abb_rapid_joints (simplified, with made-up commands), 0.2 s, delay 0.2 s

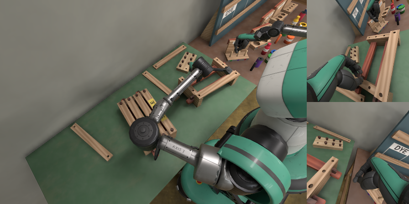R joints 82 116 -81 124 91 -39 25, 406 -438 111, 6 23 -97, 98 -19 1, 0, tips 9 52 118, 20 36 116, 6 44 67, -10 42 59, -21 41 54. L joints 98 27 -83 117 67 -67 40, 419 -90 158, 2 -1 -100, -60 80 -2, 6, tips 15 -36 124, 24 -57 125, 5 -57 125, -10 -42 57, -22 -42 51. Torso joints 204. Base. Camera 157 421 828, 41 -32 -85, -69 -72 -6
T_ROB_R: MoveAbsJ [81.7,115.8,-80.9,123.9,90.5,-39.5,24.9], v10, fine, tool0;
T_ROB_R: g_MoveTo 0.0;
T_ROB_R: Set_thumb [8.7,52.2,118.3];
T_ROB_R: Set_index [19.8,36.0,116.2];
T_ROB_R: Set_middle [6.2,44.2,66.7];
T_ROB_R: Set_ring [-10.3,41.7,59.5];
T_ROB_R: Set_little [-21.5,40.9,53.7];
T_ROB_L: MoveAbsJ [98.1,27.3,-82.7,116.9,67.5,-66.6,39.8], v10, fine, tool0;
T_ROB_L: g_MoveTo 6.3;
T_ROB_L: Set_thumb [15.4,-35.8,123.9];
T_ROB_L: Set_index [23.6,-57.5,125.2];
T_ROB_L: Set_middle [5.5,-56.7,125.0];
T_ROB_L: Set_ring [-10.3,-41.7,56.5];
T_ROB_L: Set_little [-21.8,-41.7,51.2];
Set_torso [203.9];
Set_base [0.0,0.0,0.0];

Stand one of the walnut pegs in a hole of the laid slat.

T_ROB_R: MoveAbsJ [81.8,115.8,-80.8,123.8,90.7,-39.7,24.9], v10, fine, tool0;
T_ROB_R: Set_thumb [12.3,43.3,123.4];
T_ROB_R: Set_index [21.2,46.6,120.8];
T_ROB_R: Set_middle [6.1,45.1,62.7];
T_ROB_R: Set_ring [-10.3,43.2,56.0];
T_ROB_R: Set_little [-21.8,42.7,50.1];
T_ROB_L: MoveAbsJ [96.5,36.2,-83.0,129.0,68.7,-65.2,37.9], v300, fine, tool0;
T_ROB_L: g_MoveTo 0.0;
T_ROB_L: Set_thumb [15.9,-44.2,121.4];
T_ROB_L: Set_index [23.2,-52.7,123.9];
T_ROB_L: Set_middle [5.9,-53.0,123.3];
T_ROB_L: Set_ring [-10.4,-42.8,56.0];
T_ROB_L: Set_little [-21.4,-41.7,51.1];
Set_torso [202.5];
Set_base [0.0,0.1,0.0];
